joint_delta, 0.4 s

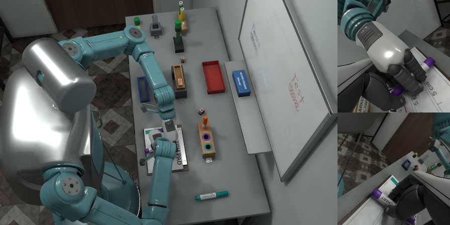R joints 57 25 -72 111 67 -64 -25, 360 25 30, -1 4 -100, -14 99 4, 14, tips 15 29 124, 21 57 126, 4 59 125. L joints 72 37 -87 111 68 -46 -8, 418 30 30, 1 -3 -100, -17 98 -3, 33, tips 15 -22 125, 21 -71 125, 4 -71 125. Torso joints 227. Base. Camera 375 -581 1326, 4 51 -86, 99 -12 -3

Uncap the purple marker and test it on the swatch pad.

R499501500499500501498486t504518495i500488496m500495498 L493509502511479500527485t500493500i500506500m500509500
